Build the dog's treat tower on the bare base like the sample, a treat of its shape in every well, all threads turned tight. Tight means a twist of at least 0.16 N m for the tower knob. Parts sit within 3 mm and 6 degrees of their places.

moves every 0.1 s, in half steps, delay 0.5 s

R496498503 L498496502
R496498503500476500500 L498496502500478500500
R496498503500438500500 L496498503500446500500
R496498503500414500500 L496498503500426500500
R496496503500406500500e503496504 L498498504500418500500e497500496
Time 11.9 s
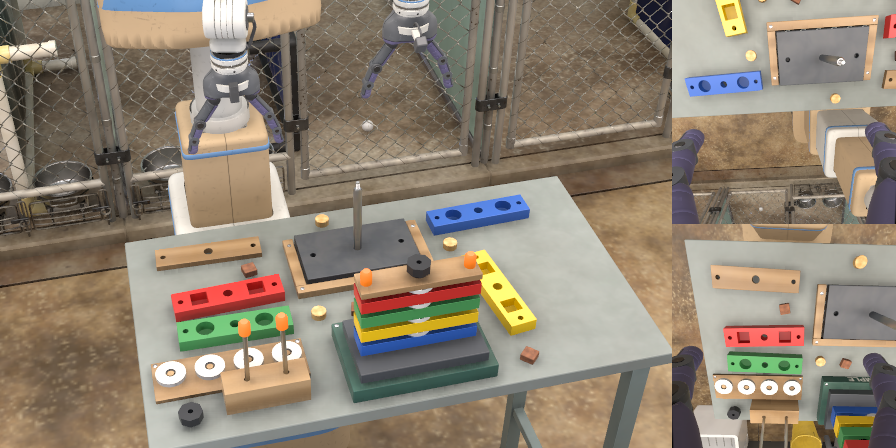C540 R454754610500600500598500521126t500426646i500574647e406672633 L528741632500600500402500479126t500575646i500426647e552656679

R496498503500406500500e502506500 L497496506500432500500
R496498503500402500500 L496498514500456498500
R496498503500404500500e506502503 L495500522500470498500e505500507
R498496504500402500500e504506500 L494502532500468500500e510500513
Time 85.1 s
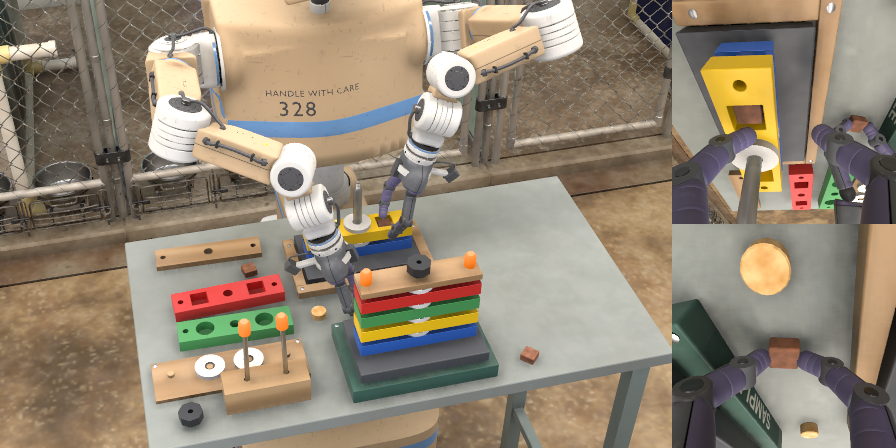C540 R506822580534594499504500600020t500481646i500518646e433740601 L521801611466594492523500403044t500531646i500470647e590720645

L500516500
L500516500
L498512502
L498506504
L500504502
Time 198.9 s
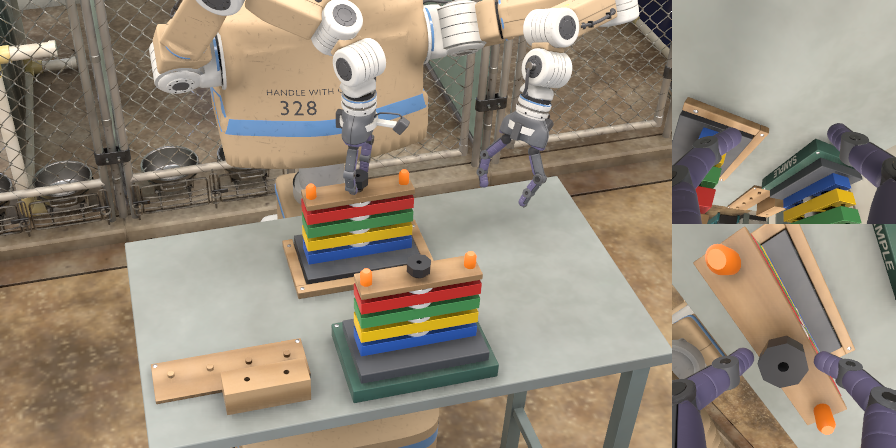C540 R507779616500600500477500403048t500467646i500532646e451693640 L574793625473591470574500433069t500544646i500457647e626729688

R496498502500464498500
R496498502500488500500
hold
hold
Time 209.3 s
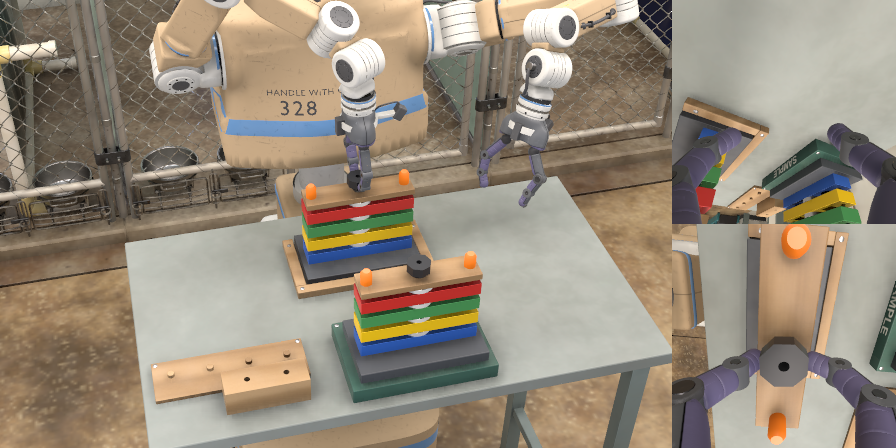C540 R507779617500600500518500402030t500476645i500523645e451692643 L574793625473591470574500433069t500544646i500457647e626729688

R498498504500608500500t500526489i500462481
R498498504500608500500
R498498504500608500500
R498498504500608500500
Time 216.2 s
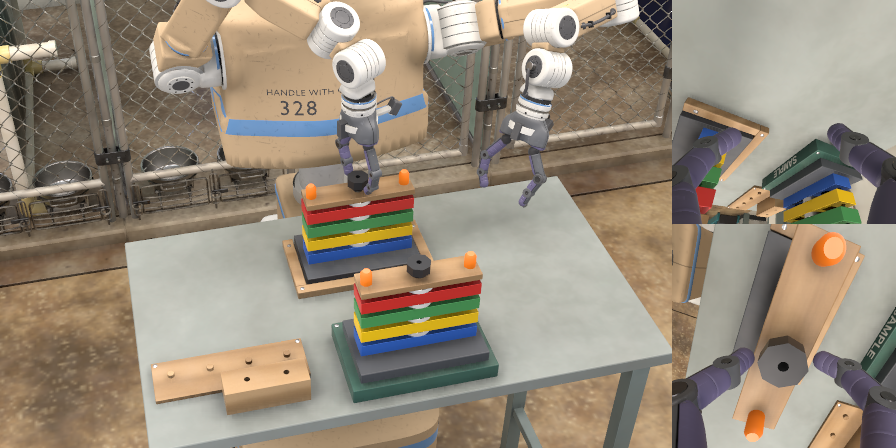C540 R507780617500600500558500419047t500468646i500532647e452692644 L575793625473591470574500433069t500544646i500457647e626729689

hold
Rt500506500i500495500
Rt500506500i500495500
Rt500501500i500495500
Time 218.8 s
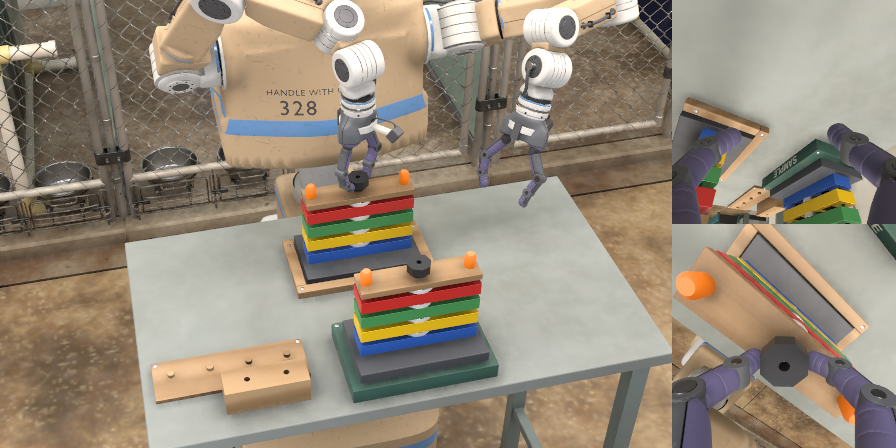C540 R507780617500600500432500427031t500476646i500524646e450696635 L574793625473591470574500433069t500544646i500457647e626729689

R498498502500608500500t500516494
R498498504500610500500e505510493
R498498504500610500500
R498498504500610500500t500517494i500474490e504502500
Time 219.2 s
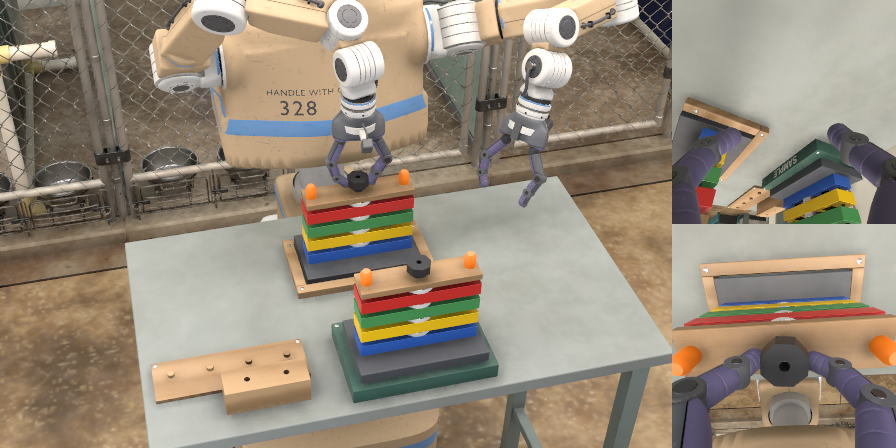C540 R507780616500600500400500497031t500477646i500524646e451699631 L574793625473591470574500433069t500544646i500457647e626729689

R498498502500610500500e504500502
R498496504500608500500t500518493i500473489e503498504
R498498502500610500500e504500502
R500498502500608500500e504502500
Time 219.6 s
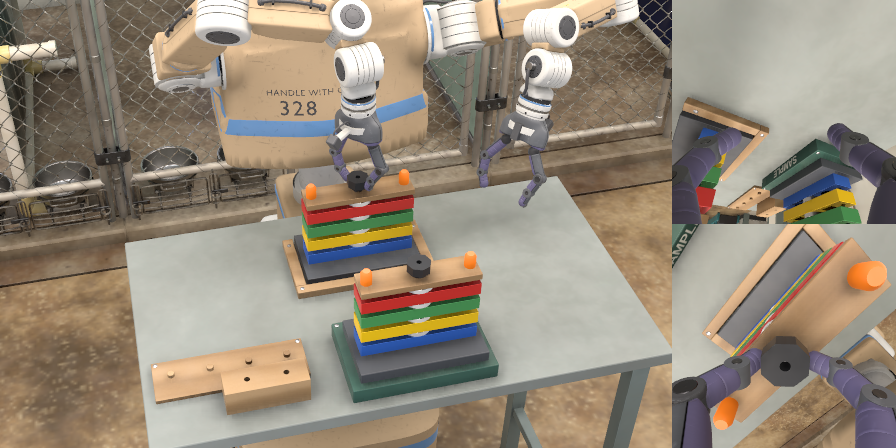C540 R507780616500600500433500574031t500477646i500524646e451702627 L574793625473591470574500433069t500544646i500457647e626729689

R500496502500610500500e504502502
R500498502500608498500e502500502
R500498502500610498500t500519493
R500496502500610500500i500473489e502500500
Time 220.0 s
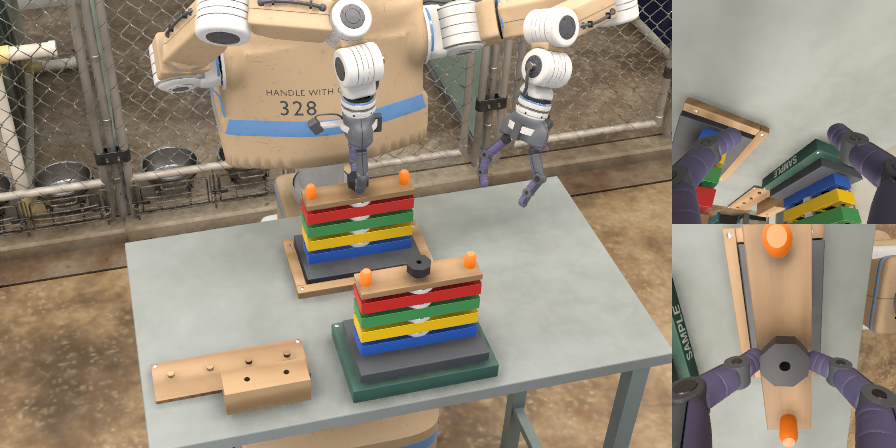C540 R507780617500600500496500600031t500477646i500524646e451702628 L574793625473591470574500433069t500544646i500457647e626730689

R500498502500608500500t500520493e503496506
R500498502498608500500
R498496502500608498500e500502500
R498498500500610498500
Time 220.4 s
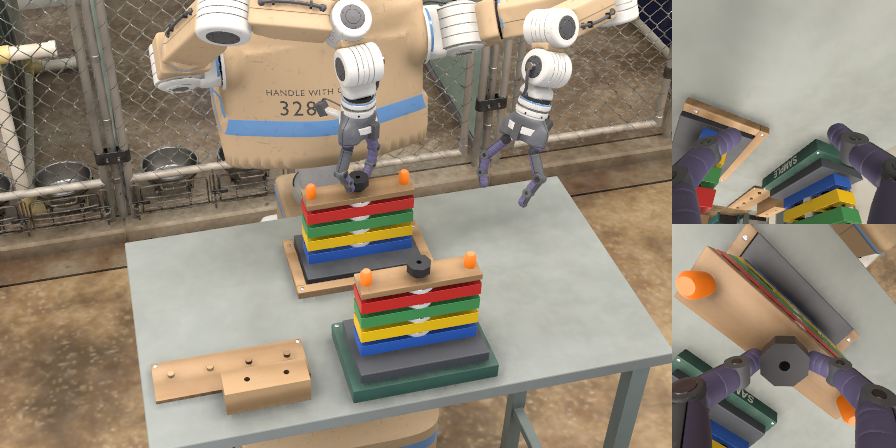C540 R507780617500600500567500574031t500476646i500524646e451702628 L574793625473591470574500433069t500544646i500457647e626730689

R498498500500610500500e502500500
R498498500500592500500
R498498502500552500500
Rt500519493i500474490
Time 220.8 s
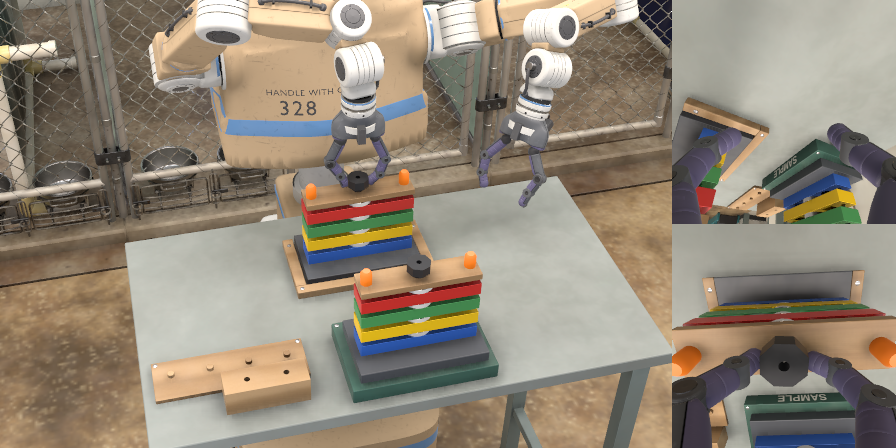C540 R507780617500600500600500504031t500476646i500523646e452702628 L574793625473591470574500433069t500544646i500457647e626730689

R498496502498502498500
hold
hold
R498498500t500512496i500484495
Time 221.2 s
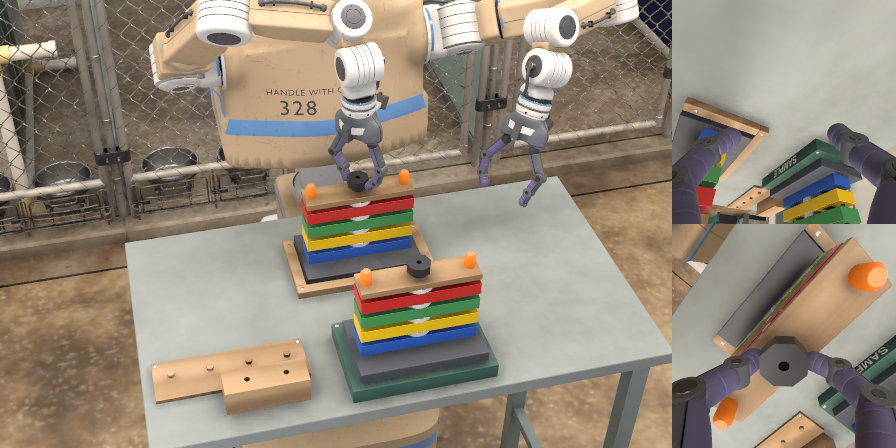C540 R507780617500600500576500435031t500476646i500523646e452703627 L575793625473591470574500433069t500544646i500457647e626729689

Rt500502499i500497499
Rt500498500i500502500
R498498502500492500500t500497500i500504500
R498498502500456500500t500493500i500507500
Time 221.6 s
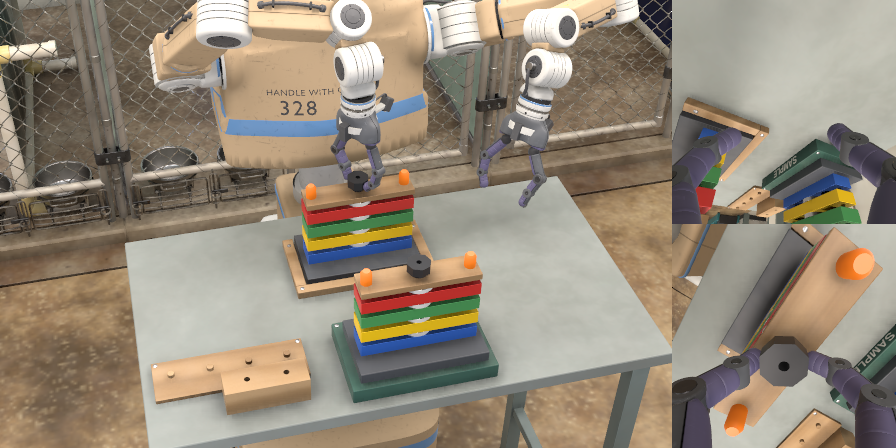C540 R507780617500600500571499429031t500476646i500523646e451703626 L574793625473591470574500433069t500544646i500457647e626729688

R498498502500416500500t500493500i500507500e500486518
R496498503500396500500
R496496503500390500500t500499500
R496496502500390500500
R498498502500390500500
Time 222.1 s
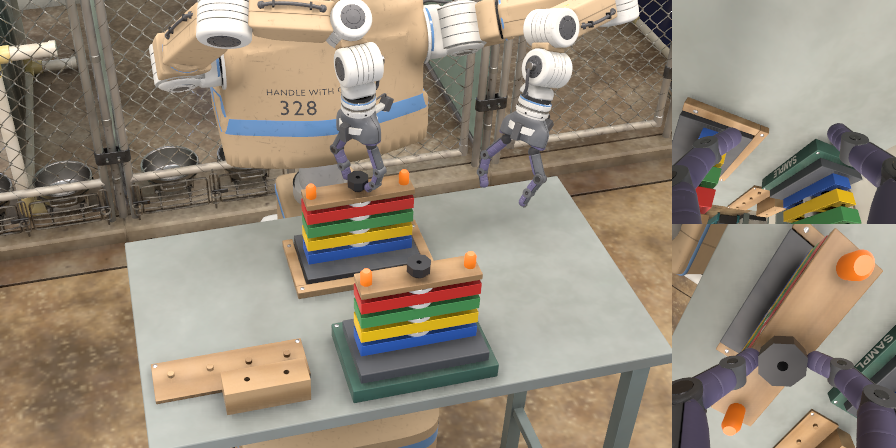C540 R507780617500600500574500433037t500472646i500526646e451703627 L575793625473591470574500433069t500544646i500457647e626729689

R498498502500390500500e503484523
R498498502500388500500
R496498503498390500500
R496498503500392500500
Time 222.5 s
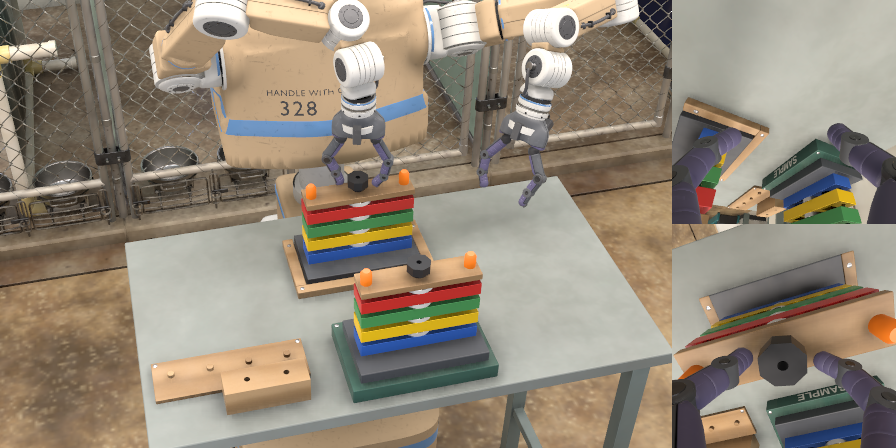C540 R507780617500600500600500501049t500467646i500532646e451700630 L574793625473591470574500433069t500544646i500457647e626730689

R498496502500390500500
R498498502500390500500
R498498502500390500500e503498508
R496498502500390500500
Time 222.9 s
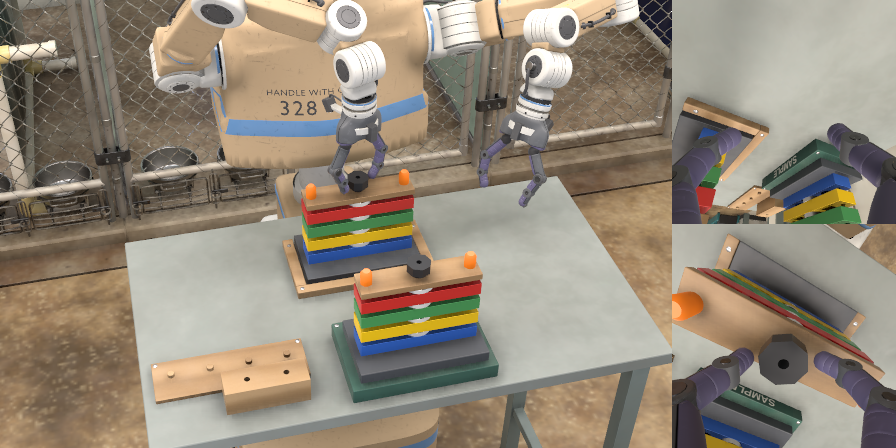C540 R507780617500600500570500571048t500467646i500532646e451696634 L575793625473591470574500433069t500544646i500457647e626729689

R498498502500390498500e502502498
R498498502500392500500e501504494
R498498502500392500500
R496498502500392500500e502502500
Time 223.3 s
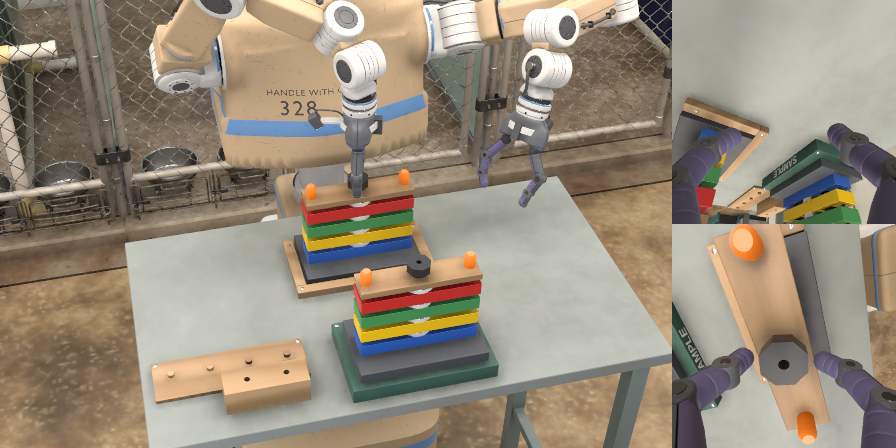C540 R507780617499600500499500600048t500467646i500532646e451694638 L575793625473591470574500433069t500544646i500457647e626729689

R496496502498392500500e500502498
R498496502500390500500e500502496
R498498502500390500500e502502498
R498498502500392500500e502502498
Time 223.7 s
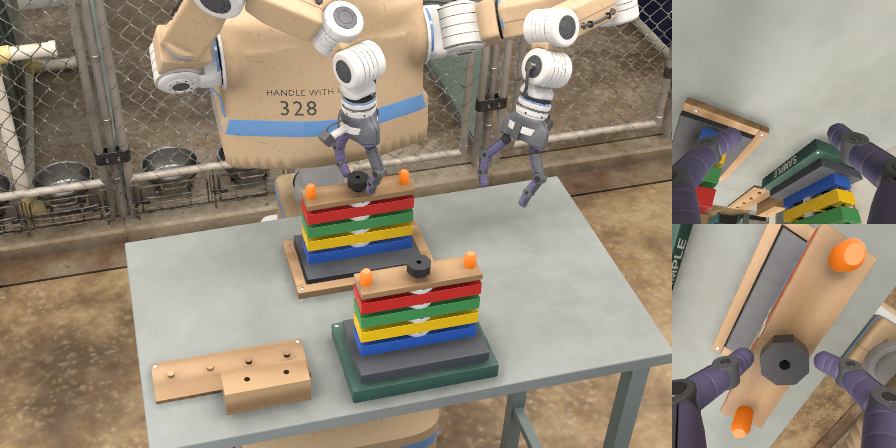C540 R507780617500600500429500570048t500467646i500532646e451694639 L574793625473591470574500433069t500544646i500457647e626729689

R496498502500392500500
R498498502500390500500e502502498
R498498502500392500500e501504494
R498498502500390500500e500504496
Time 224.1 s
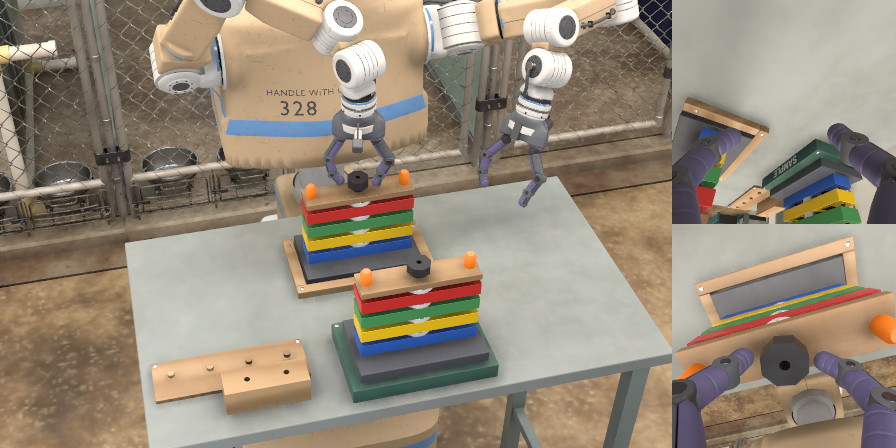C540 R507780617500600500400500499048t500467646i500532646e451694639 L574793625473591470574500433069t500544646i500457647e626729689

R496498502500392500500e502502500
R498498502500388500500
R498496502500390500500
R498498502500392500500
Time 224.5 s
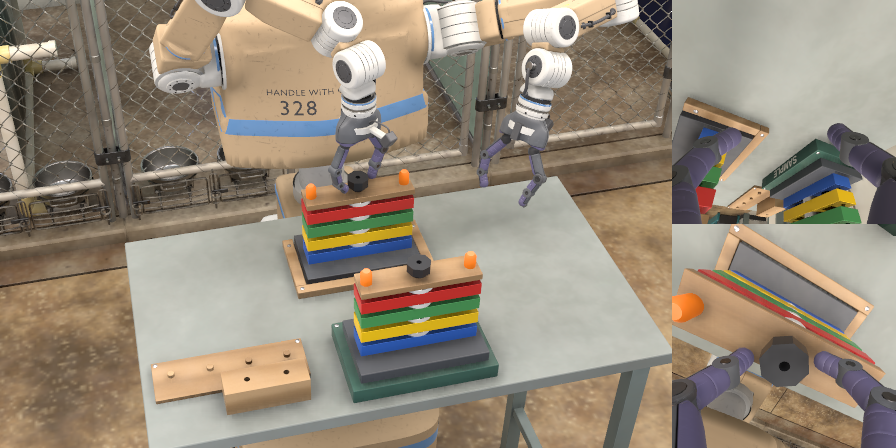C540 R507780617500600500437500422048t500467646i500532646e451694639 L575793625473591470574500433069t500544646i500457647e626729689

R496498503500402500500
R498498502500412498500
R498498502500430498500
R496498502500460500500
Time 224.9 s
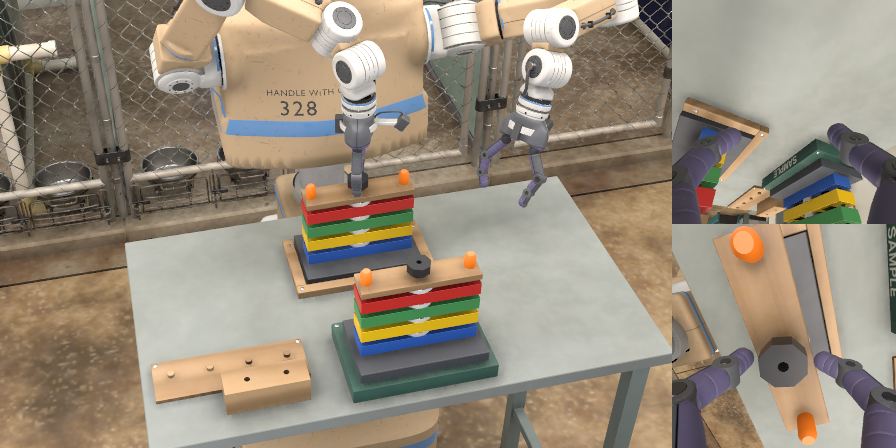C540 R507780616500600500501500400048t500467646i500532646e451693640 L574793625473591470574500433069t500544646i500457647e626729689

R496496502
hold
hold
Rt500510500i500491501
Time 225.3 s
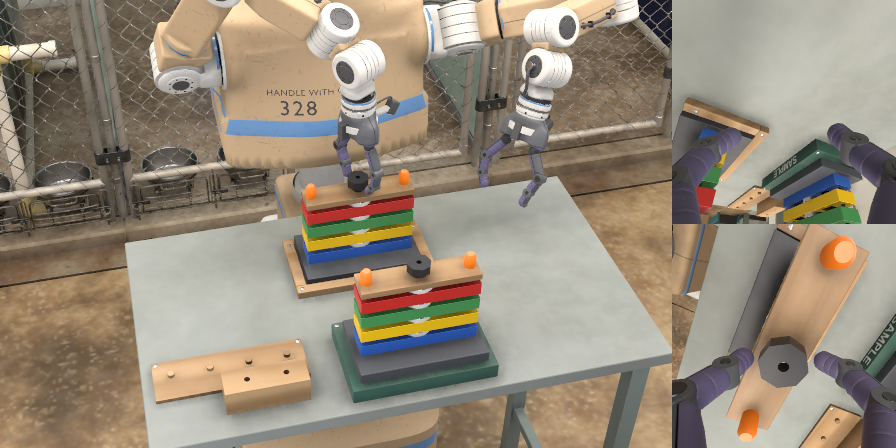C540 R507780617500600500563500423048t500467646i500532646e452692644 L575793625473591470574500433069t500544646i500457647e626729689

Rt500512500i500489501
Rt500512500i500489500
Rt500502499i500497499
Rt500512495i500483493
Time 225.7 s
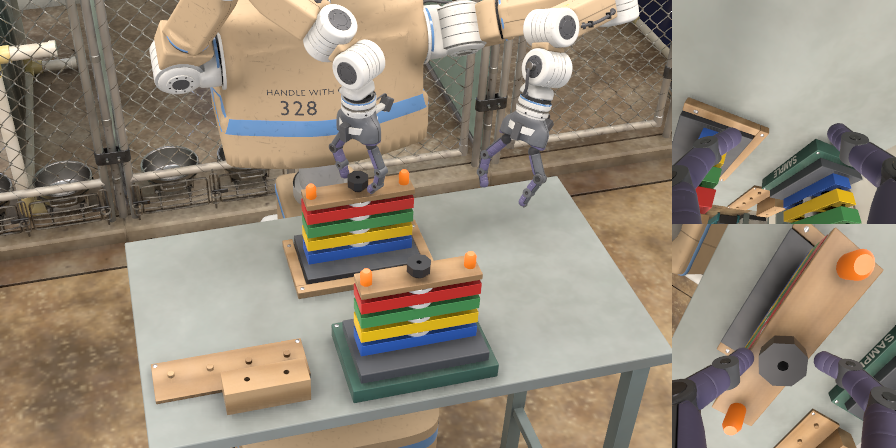C540 R507780616500600500572500430048t500467646i500532646e454691647 L575793625473591470574500433069t500544646i500457647e626729688

Rt500523489i500467484
Rt500529486i500461479
R498496502500510500500i500463481
R500494502500548500500t500530486i500460479
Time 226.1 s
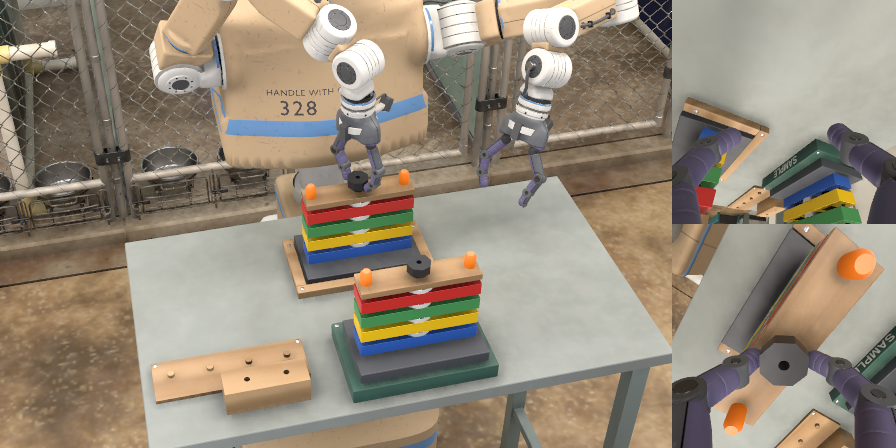C540 R507780617500600500572500430033t500475647i500525647e453691647 L574793625473591470574500433069t500544646i500457647e626729688

R500494500498586498500e491508473
R500496500498606498500
R500496500500614498500e491516459
R500494500500614500500
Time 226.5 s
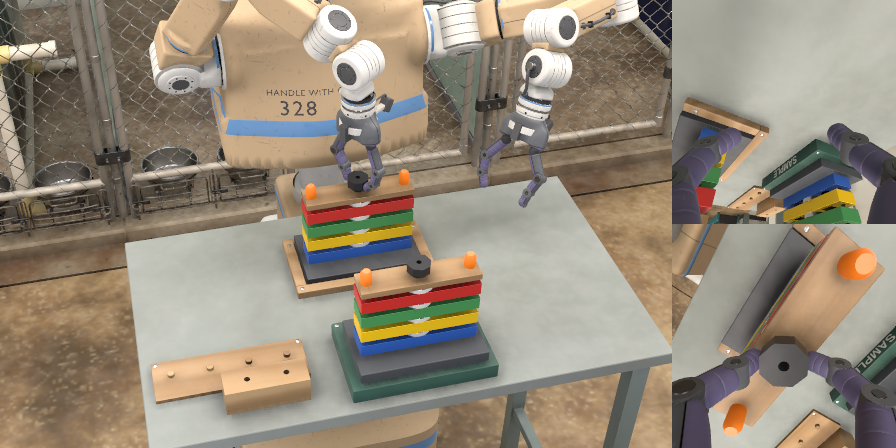C540 R507780617500600500571500430030t500476645i500523646e454691647 L574793625473591470574500433069t500544646i500457647e626730688

R498494500500614500500e498518466
R498496502500614500500
R498496500498616498500
R498494500498614500500
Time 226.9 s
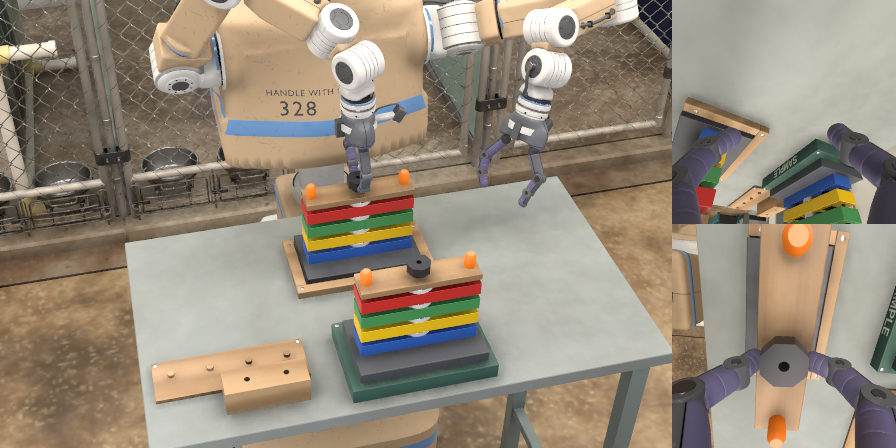C540 R507780617500600500507500400030t500477645i500523646e451693641 L574793625473591470574500433069t500544646i500457647e626730689

R498494500500616500500
R498496500500614500500
R498496500500616500500
R498496502500616500500
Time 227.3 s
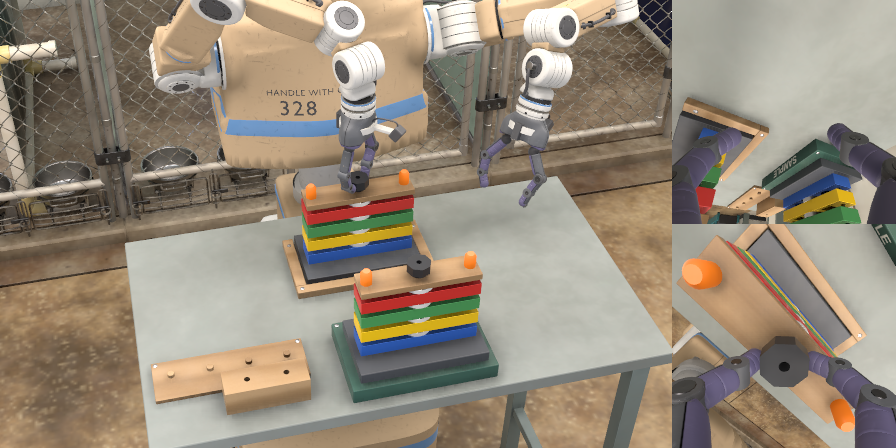C540 R507780617500600500441500419030t500477645i500523646e451696636 L575793625473591470574500433069t500544646i500457647e626730689

R498496502498614500500e505512489
R498496502498616500500
R498496502500612498500e505508495
R498496502500614498500e502502500
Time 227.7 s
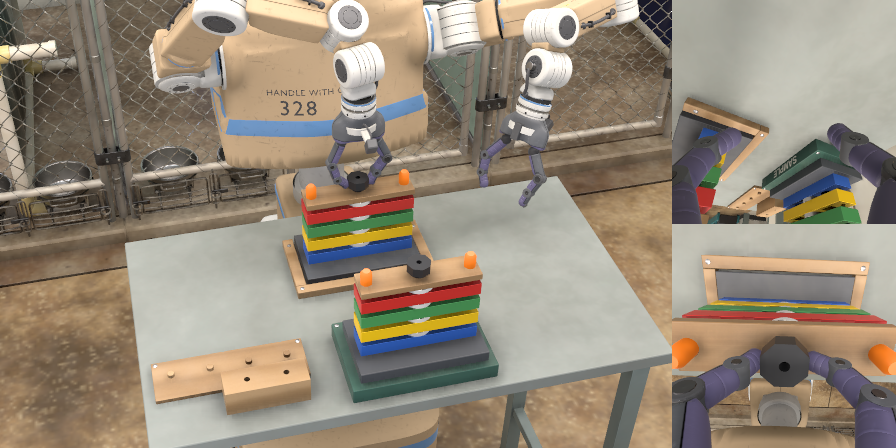C540 R507780617500600500401500488030t500477645i500523646e451699631 L575793625473591470574500433069t500544646i500457647e626730689

R498496502500616500500
R498496502500614500500e506504499
R498496502500612500500e502500502
R498496502500614500500e501496506
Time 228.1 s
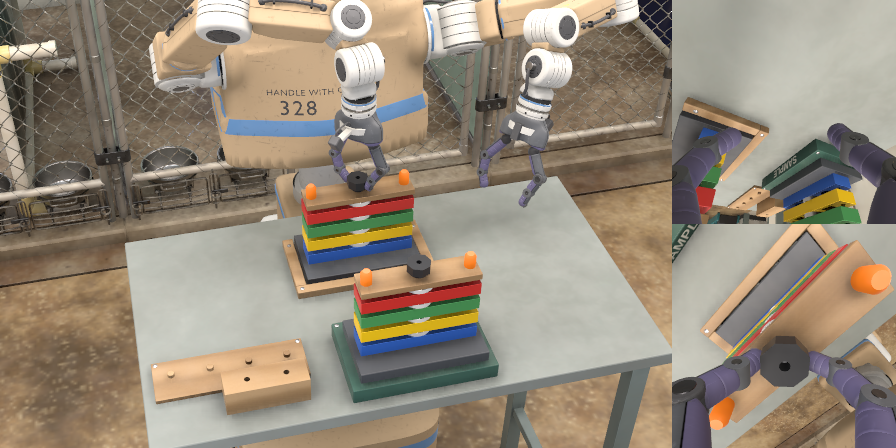C540 R507780617500600500430500571030t500477645i500524646e451702628 L574793625473591470574500433069t500544646i500457647e626729689

R498496502500612500500
R498496502500612500500e502502500
R498496502500612498500e502496504
R498496502498612500500e501496506
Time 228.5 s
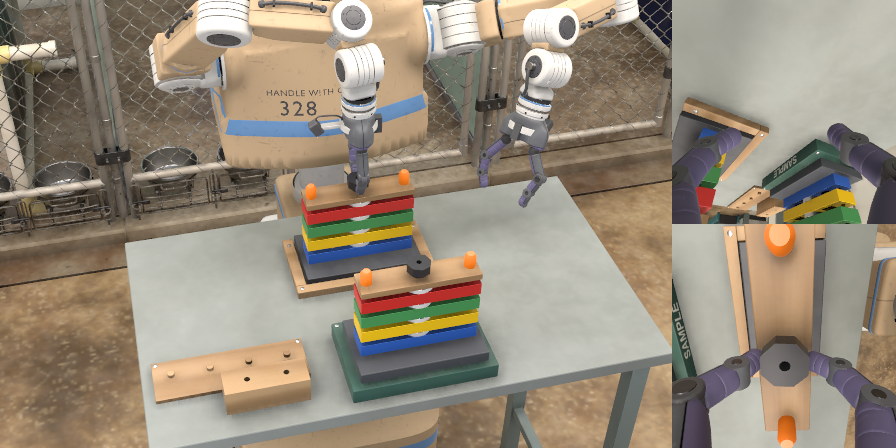C540 R507780616500600500495500600030t500477645i500524646e452703627 L574793625473591470574500433069t500544646i500457647e626730689

R500496502500612500500e504502500
R500496502500596500500e504502500
R498496502500578498500e502500500
R498496502500560500500
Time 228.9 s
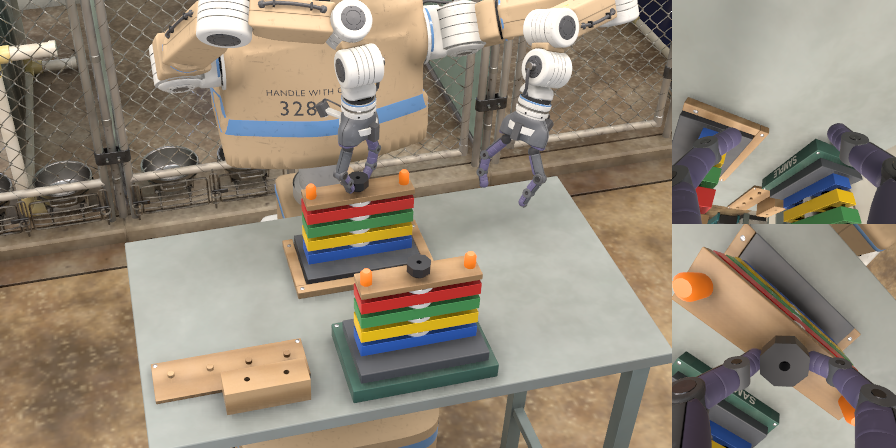C540 R507781617500600500576500565030t500477645i500523646e451702628 L574793625473591470574500433069t500544646i500457647e626730689

R500496502500546500500e504500502
R500496502500538500500
R498494502498528498500e502496504
R500496502500516498500
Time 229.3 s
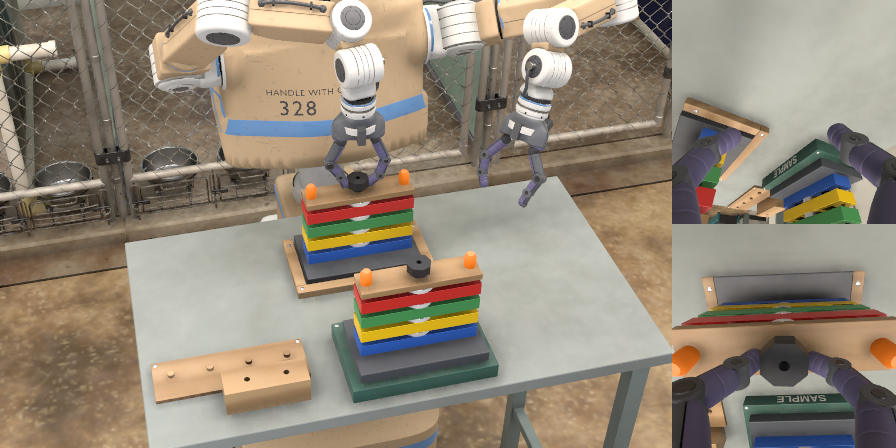C540 R507781617500600500600500501030t500477645i500523646e451702628 L574793625473591470574500433069t500544646i500457647e626730689

hold
R500494502500504500500
hold
Rt500523491i500468486
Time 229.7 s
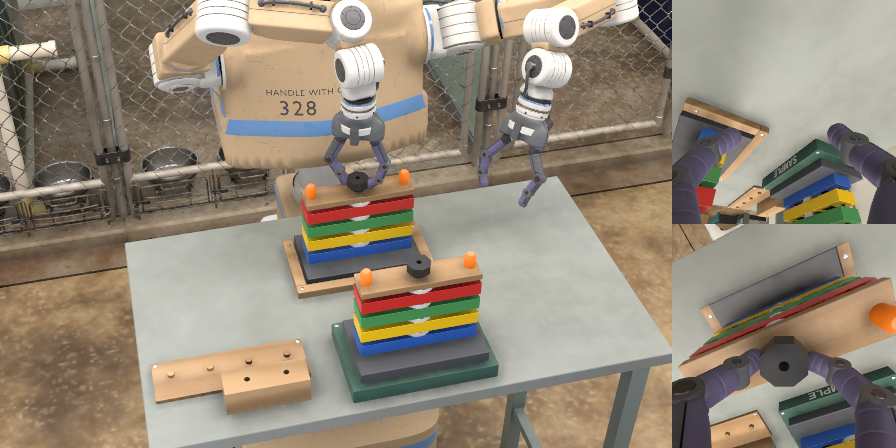C540 R507781617500600500597500476030t500477645i500523646e452702628 L574793625473591470574500433069t500544646i500457647e626730689

Rt500508498i500488497
Rt500499500i500501500
R498496502t500497500i500503500
Rt500496500i500505500
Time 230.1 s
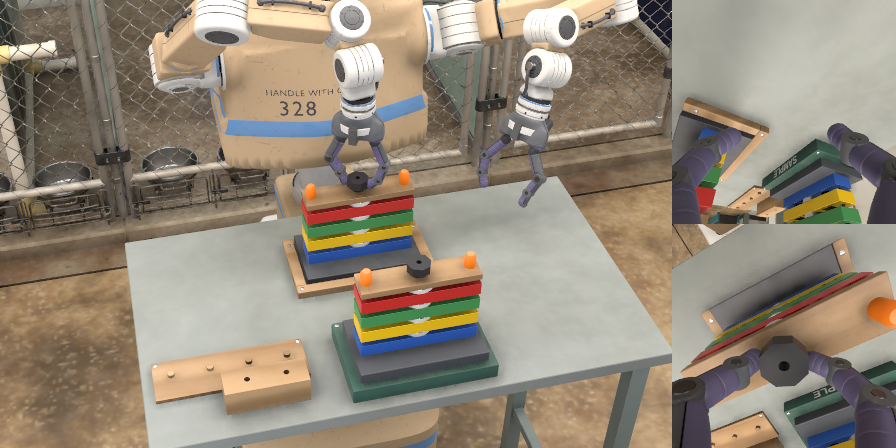C540 R507781617500600500596500473030t500477645i500523646e451702628 L574793625473591470574500433069t500544646i500457647e626730689

Rt500484500i500518500
R498494502t500481499i500518500
R496474502t500487500i500514500
R494452501i500506500
R482440500
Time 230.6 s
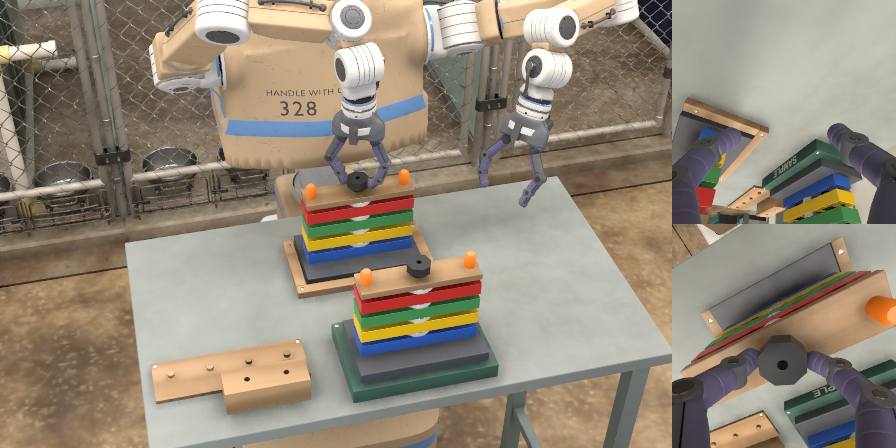C540 R507780616500600500596500472035t500473646i500525646e451702628 L575793625473591470574500433069t500544646i500457647e626730689

R466444496t500501500e475468525
R437460488502500500500e446468512
R411474483e424474497
R396484479e411482487
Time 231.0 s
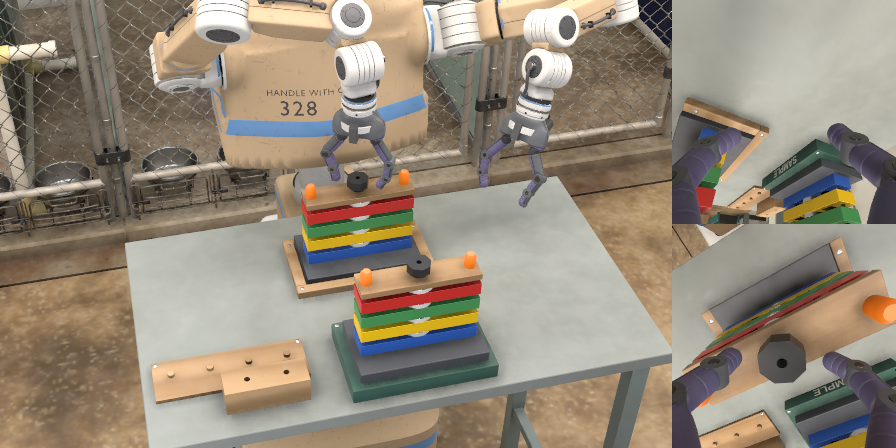C540 R507778616500600500596500471069t500456646i500541646e451701629 L575793625473591470574500433069t500544646i500457647e626730689

R390488477e409488489
R394488479
R400490480
R415490484
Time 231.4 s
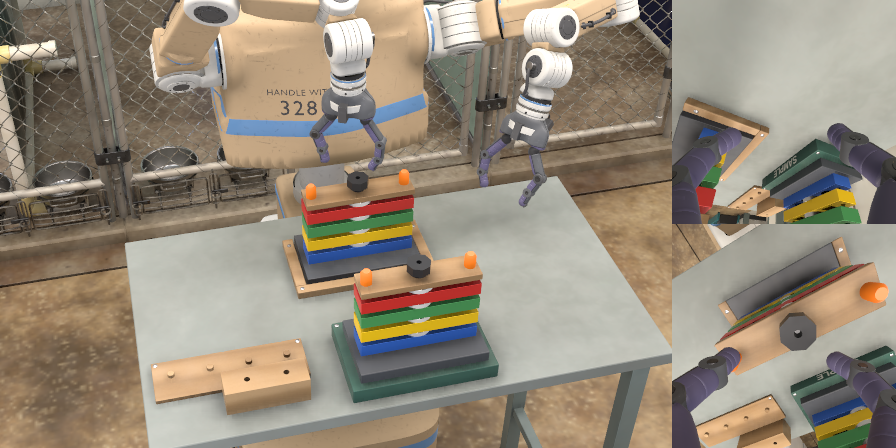C540 R500768615500600500596500471070t500456646i500543646e445694633 L575793625473591470574500433069t500544646i500457647e626729688

R433492488
R462496495
hold
hold
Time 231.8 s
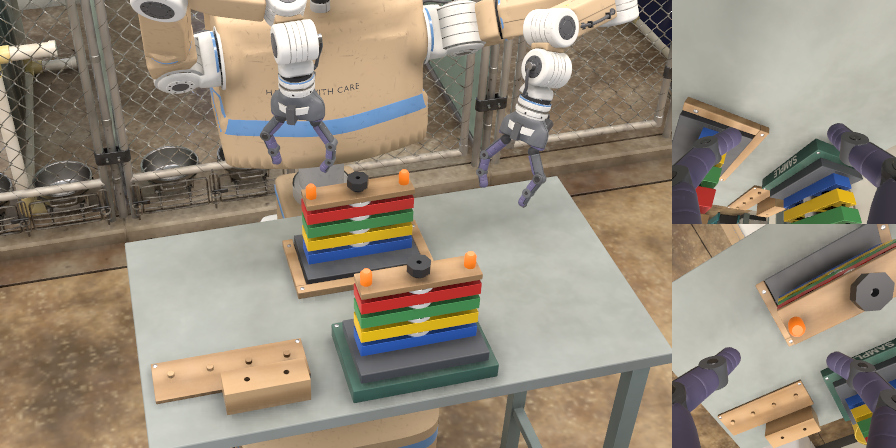C540 R476765610501600501596499471070t500456646i500543646e420691631 L574793625473591470574500433069t500544646i500457647e627730689

hold
hold
hold
hold
